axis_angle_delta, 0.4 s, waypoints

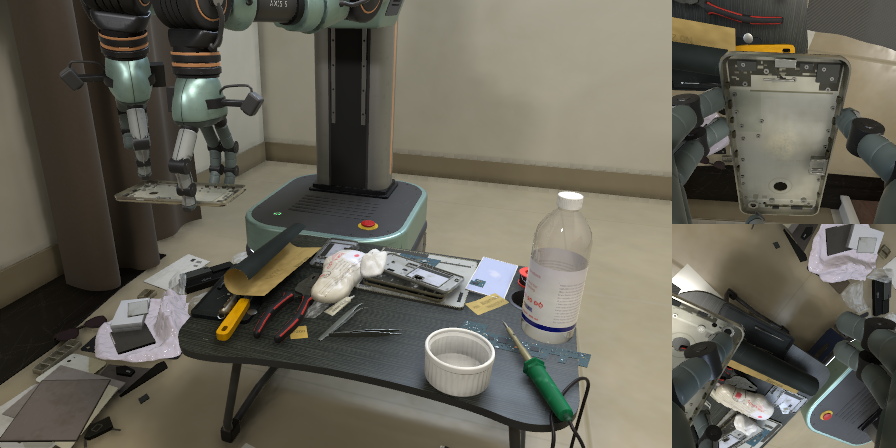R 630 -97 530, -18 -17 -97, -70 -67 25, 73, tips 0 -46 146, 12 45 147, -12 45 147. L 672 40 503, 3 -1 -100, 99 10 3, 76, tips 0 46 145, 12 -47 146, -12 -46 146. Camera 1236 428 727, -87 -31 -38, -34 94 0

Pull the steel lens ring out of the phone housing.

right position: -0.3 0.2 -0.1; rotation: -0.03 -0.01 1.00 0.2; gripper: 7.4; thumb: 0.0 0.0 0.0; index: 0.0 0.0 0.0; middle: 0.0 0.0 0.0
left position: -0.3 0.0 0.4; gripper: 6.1; thumb: 0.0 -1.6 -0.2; index: 0.0 1.4 -0.1; middle: 0.0 1.4 -0.1
